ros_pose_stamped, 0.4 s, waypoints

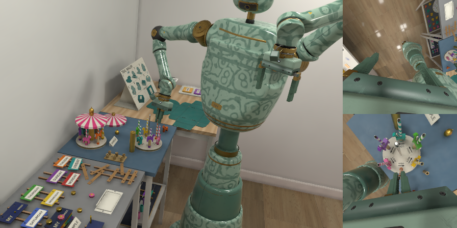R 163 -370 131, 25 6 -97, 23 -97 0, 7. L 300 350 593, 0 0 -100, 0 -100 0, 110. Base. Camera 1250 880 948, -62 -66 -42, -76 65 11
right_pose: {position: {x: 0.1628, y: -0.3704, z: 0.1308}, orientation: {x: -0.985, y: -0.115, z: -0.129, w: 0.016}}
right_gripper: {position: 0.0073}
left_pose: {position: {x: 0.2996, y: 0.3502, z: 0.5926}, orientation: {x: -1.000, y: 0.000, z: 0.000, w: 0.000}}
left_gripper: {position: 0.1100}
base: {forward: 0.0000, left: 0.0000, turn_left: 0.000}

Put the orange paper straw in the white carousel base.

right_pose: {position: {x: 0.1635, y: -0.3701, z: 0.1255}, orientation: {x: -0.985, y: -0.115, z: -0.130, w: 0.015}}
right_gripper: {position: 0.0082}
left_pose: {position: {x: 0.2998, y: 0.3502, z: 0.5926}, orientation: {x: -1.000, y: 0.000, z: 0.000, w: 0.000}}
base: {forward: 0.0001, left: 0.0001, turn_left: 0.000}
